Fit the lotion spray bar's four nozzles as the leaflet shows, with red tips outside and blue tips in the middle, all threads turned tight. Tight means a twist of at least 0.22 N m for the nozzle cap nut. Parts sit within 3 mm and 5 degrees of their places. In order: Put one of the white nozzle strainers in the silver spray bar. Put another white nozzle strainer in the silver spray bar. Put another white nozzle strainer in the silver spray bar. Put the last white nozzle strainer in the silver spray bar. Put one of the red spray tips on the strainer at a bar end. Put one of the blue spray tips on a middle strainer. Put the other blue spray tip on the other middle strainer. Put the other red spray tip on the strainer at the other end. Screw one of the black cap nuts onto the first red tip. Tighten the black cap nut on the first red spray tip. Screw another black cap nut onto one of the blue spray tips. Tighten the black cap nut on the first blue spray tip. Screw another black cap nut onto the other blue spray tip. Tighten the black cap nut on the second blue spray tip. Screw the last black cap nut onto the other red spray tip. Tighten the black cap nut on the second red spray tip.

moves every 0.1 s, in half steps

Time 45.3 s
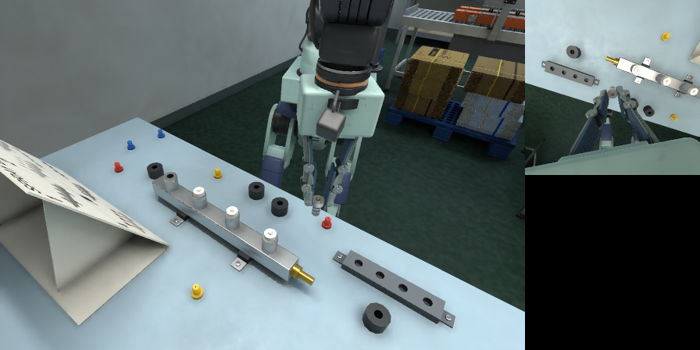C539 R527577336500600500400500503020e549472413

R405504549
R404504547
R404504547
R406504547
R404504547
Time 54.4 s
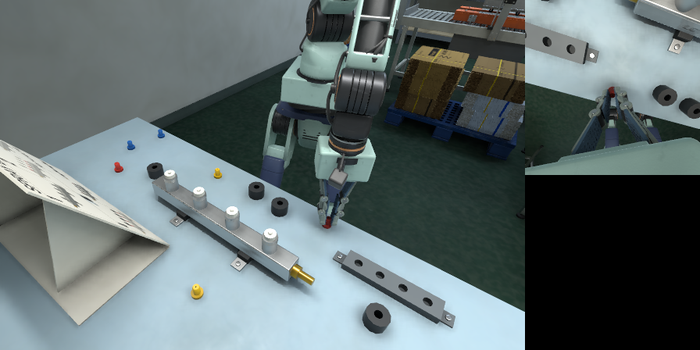C539 R543614356500600500400500507011e556475410

R485456487
R470440476
R455432465
R445434457
R440436452
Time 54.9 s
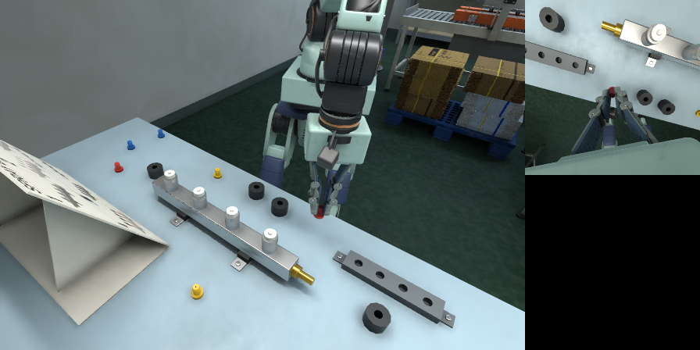C539 R534597349500600500400500507011e552472414

R440442454
R438442453
R438442453
R440450454
R445464457
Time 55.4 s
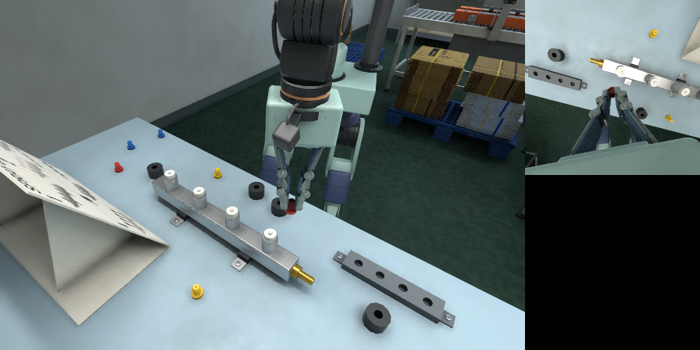C539 R517581336500600500400500507011e545475410

R457488465
R470506476
R483516488e498516484
R495516495
hold
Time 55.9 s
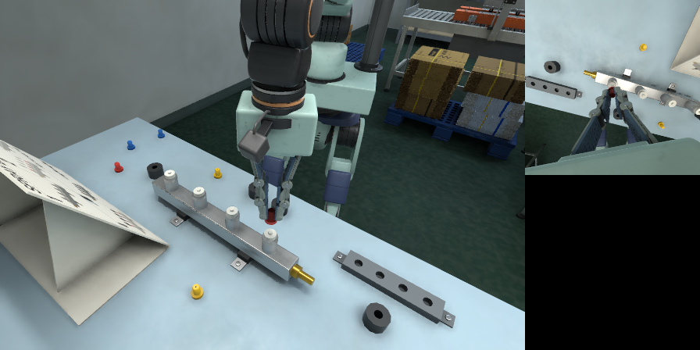C539 R510582331500600500400500507011e542480405

R500502500
hold
hold
hold
R500512500
R499524502
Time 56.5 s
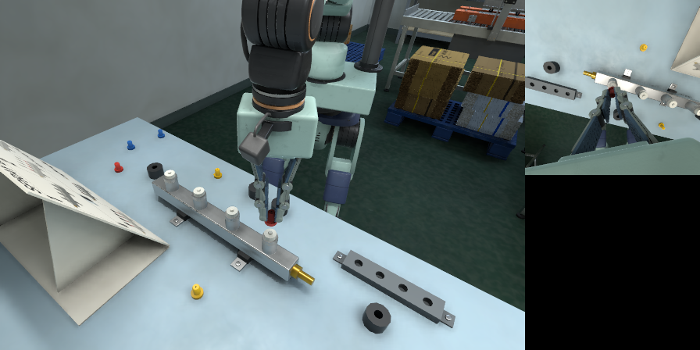C539 R510582331500600500400500507011e542480405

R498532500
R500532500
R500526502
R500518502
R500508500
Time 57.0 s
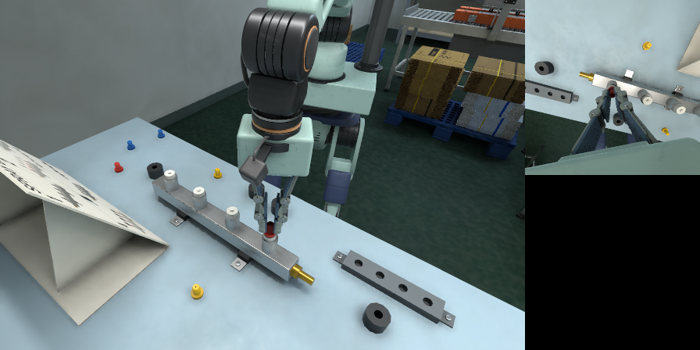C539 R510590331500600500400500507011e541483403

hold
hold
R500502500500498500514
hold
R500502500500500500500
hold
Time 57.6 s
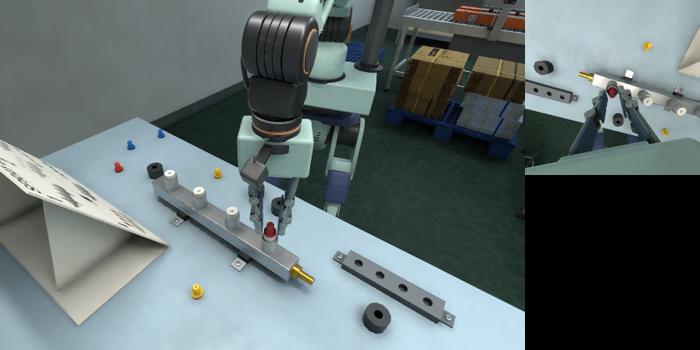C539 R510591331500600500400500506025e541483403

R500492500
R500478498
R497464503
R489460515
R476472536500502500508
